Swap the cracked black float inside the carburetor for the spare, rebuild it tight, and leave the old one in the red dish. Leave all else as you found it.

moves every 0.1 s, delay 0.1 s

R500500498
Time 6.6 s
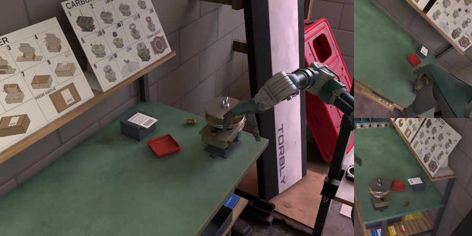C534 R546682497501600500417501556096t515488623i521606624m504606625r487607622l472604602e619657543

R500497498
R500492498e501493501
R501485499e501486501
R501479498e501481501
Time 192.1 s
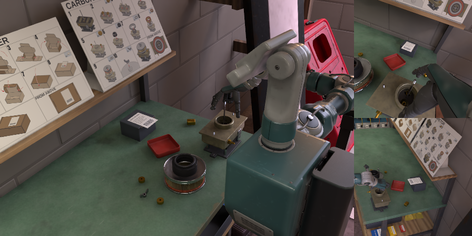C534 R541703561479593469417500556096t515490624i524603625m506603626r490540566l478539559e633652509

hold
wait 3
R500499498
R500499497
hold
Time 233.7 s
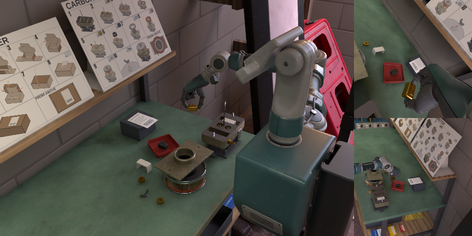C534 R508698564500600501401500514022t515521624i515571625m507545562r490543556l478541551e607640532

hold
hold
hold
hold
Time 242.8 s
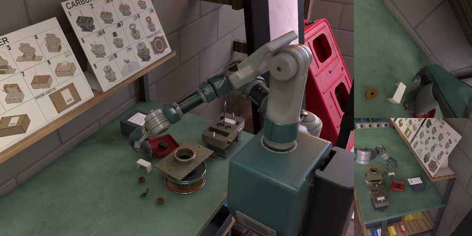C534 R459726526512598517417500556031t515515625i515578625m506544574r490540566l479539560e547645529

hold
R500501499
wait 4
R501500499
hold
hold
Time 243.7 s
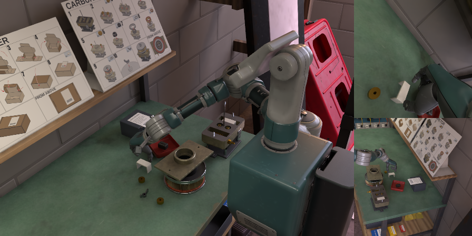C534 R459730526511598517417500556031t515515625i515578625m506544574r490540566l479539560e547649529

hold
R500507499t501495500i500506501
R500515499t501494500
R500519498500499500500t500495500i500505500
R500516498
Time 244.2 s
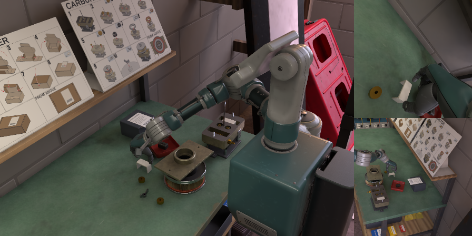C534 R459733526512598517417500556037t515512625i515583626m506544574r490540566l479539560e546651528

R501510499
hold
hold
hold
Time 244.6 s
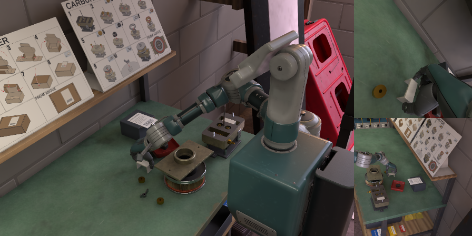C534 R459738526511598517417500555039t515510625i515584625m506544574r490540566l479539560e546654528

R500499498t500505500i500495500
hold
Rt500505500i500495500
Rt500504500i500495500
Rt500502500i500496500m500500499
Rt501507499i501492499m500500497r500500497l501501498
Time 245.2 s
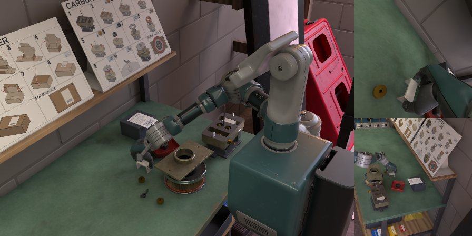C534 R459738526511598517417500555033t515513625i515579625m506544574r490540566l479539560e546654528

R500493499t501508499
R500481499t501510499i501491499m500500497r500500497l501500497e501488501
R501467499t500510499m500500497r500500497l501500497
R501456499m500500497r500500497
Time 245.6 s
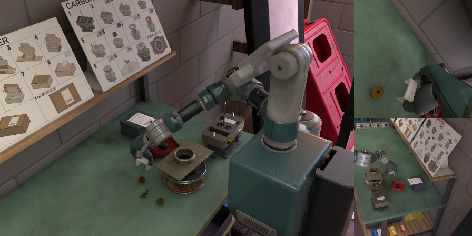C534 R459732526511598517417500555032t515514625i516578625m507544571r490540563l479539557e546651528

R505452499m500500497r500500497l500500498e513475504
R513451502m500500497r500500497l500500498e520473505
R525460507e529477506
R537472511m500500497r500501498l500501498
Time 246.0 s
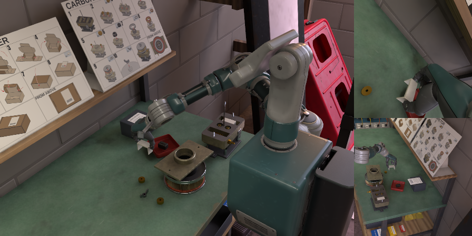C534 R463712527511598517417499555032t515514624i516579625m507544567r490540559l479539554e552641530

R545484514
R548490515
R549493515t501509499m500501498r499501499l500501499
R549493514501500499500e553501498
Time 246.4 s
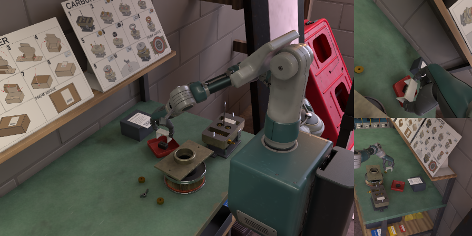C534 R482706534511598517417499555032t515514624i516579625m507544564r490541558l479540552e573637533

R549494514e553501494
R549494515i500491499r500501499l500501499
R549494515
R549493515
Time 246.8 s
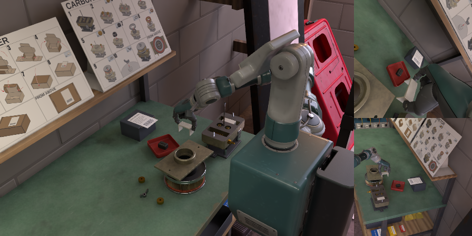C534 R504703541511598518417499555033t515514624i515579625m507545563r490542556l478542551e597638531

R549493515500501499500
R549494515
R545500513
R537511510
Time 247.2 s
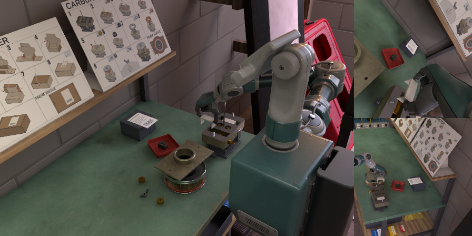C534 R525701548511598517417500556033t515514624i515579625m507545563r490542556l478542551e620645522

R524519507
R510522503
R502518499
hold
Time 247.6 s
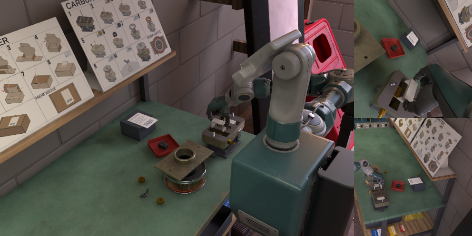C534 R533709551512598517417500556033t515514624i515579625m507545563r490542556l478542551e629649516

hold
R500499499
hold
hold
R500501498500499500500
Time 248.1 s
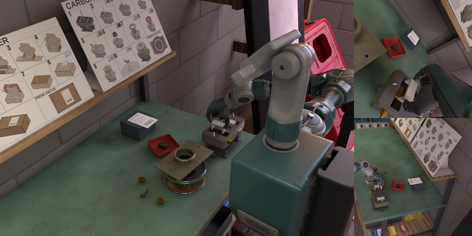C534 R533710551512598517417500556033t515514624i515579625m507545563r490542556l478542551e629649516

R499502497503498498500
R498501496509499494500
R497500494513500492500t499509499r500501500
R496502493513500491500
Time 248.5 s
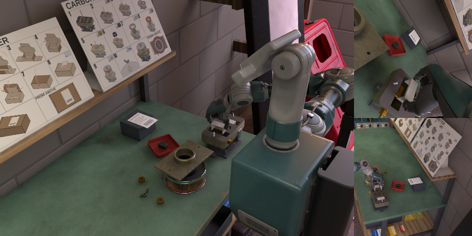C534 R533711551517595526416500555033t515514624i515579625m507545563r490542556l478542551e627649517

R496503494510500493500
R497503496
R500501497500500501500
R501500499495500504500
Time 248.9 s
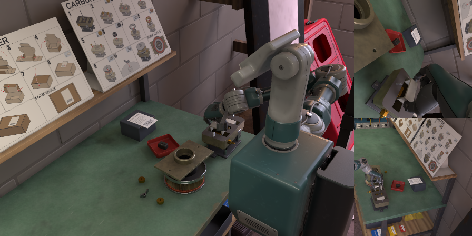C534 R532712549524590536416500555033t514514624i515579625m507545563r490543556l478542551e622647521

R502500501491500506500
R503501503489500507500
R503502502490500507500
R502503502492500506500
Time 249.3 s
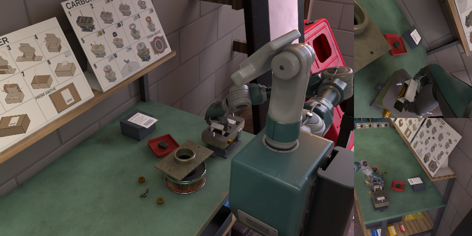C534 R533713550516596523416500555033t514514624i515579625m507545563r490543556l478542551e626648518

R501502501495500504500
hold
hold
hold
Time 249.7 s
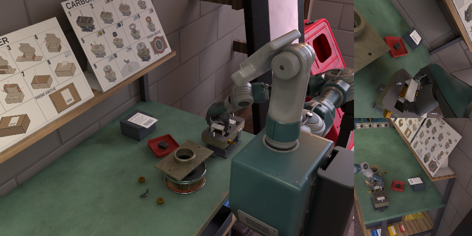C534 R533714551511598517416500555033t514514624i515579625m507545563r490543556l478542551e628649516

hold
R501505499
R501510499
R500512499
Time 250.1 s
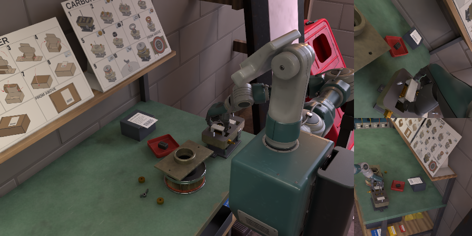C534 R533715551511598517416500555033t514514624i515579625m507545563r490543556l478542551e628649516

R500512499t501509499
R500509499
R501507499
R501504499
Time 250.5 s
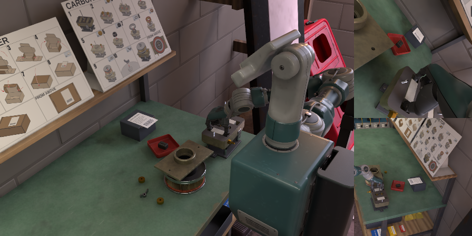C534 R533720551511598517416500555033t514514624i515579625m507545563r490543556l478542551e627649517

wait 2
Rt501505500i501496500
Rt500499500i500499500
Ri500501500
Rt500498500i500502500
Rt500498500i500502500
Rt500497500i500503500
Rt500497500i500504500
Rt500496500i500504500
Ri500505500
Rt500495500
Ri500505500
Rt500495500
Rt500494499i500505499
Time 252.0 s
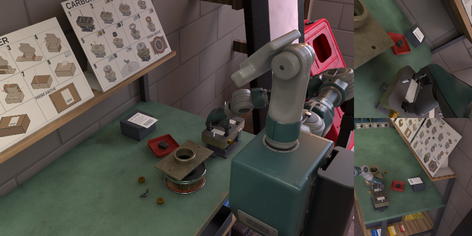C534 R533721551511598517416500555037t514511624i515582625m507545563r490543556l478542551e627649517

Ri500505499
R500497498i500506499
R500491498t500493500
R500487498t500492500i500506500
R500486499
R500490498t500497500i500501500
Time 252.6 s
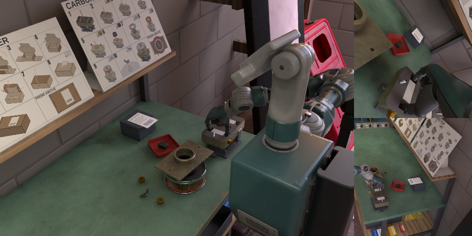C534 R533718551511598517416500555043t514508624i515586624m507545563r490543556l478542551e628649517

Rt500501500i500497500m500500501
Rt500504501i500496501m500499505r500500503l500500503
Rt500505501m500498507r500497506l501498505
Rm500499507r500499504l501497504
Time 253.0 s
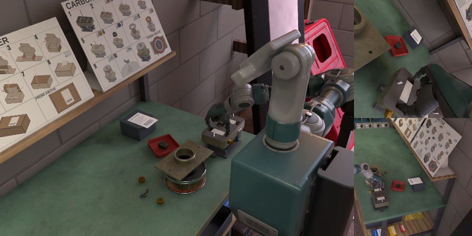C534 R533715551511598517416500555044t514506624i515585625m507545564r490543557l478542552e628649516

Rt500501500i500501500m500499505
Rt500495500i502507501m499500514
Rt501487500i505514500m498513536r500499501l500499501
Rt501482499i506518499m499544549r500500502l500500502
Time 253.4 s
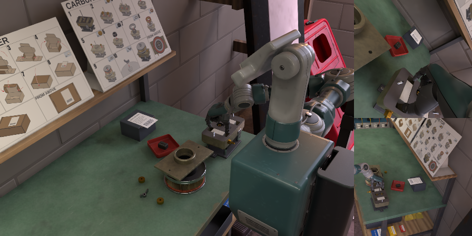C534 R533715551511598517416500555041t514508625i515586626m506542575r490542561l479539556e628649516

Rt500484498i507514498m501558538r500500502l500500503
Rt500491498m502547516r500500502
Rm501525502r500500502
Rl501500501
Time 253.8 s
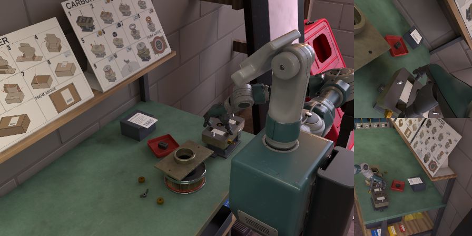C534 R533715551511598517416500555096t515489623i523605625m506597626r490541563l478539558e628649516

Rr500500502
Rr500499501l500500501
R499499497t500502501i500499500m500498500
R493497490497500502500r500499501
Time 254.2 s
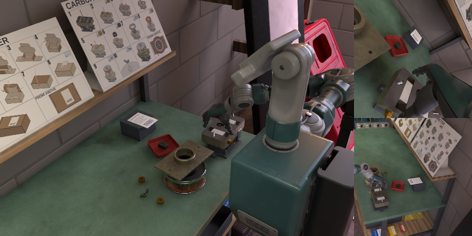C534 R533715551511598517416500555096t515488623i524604625m506606625r490541565l479539560e628649516

R485494481494501505500t500502501
R477491472491502507500
R473490465489503508500
R470490462488503509500
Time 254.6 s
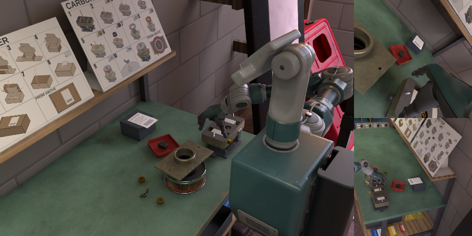C534 R525713542504600507418499557096t515490624i523599626m506604625r490540566l478539560e626648518

R470490461487503510500
R469490461487503510500
R470490461487503510500
R470490462488502510500
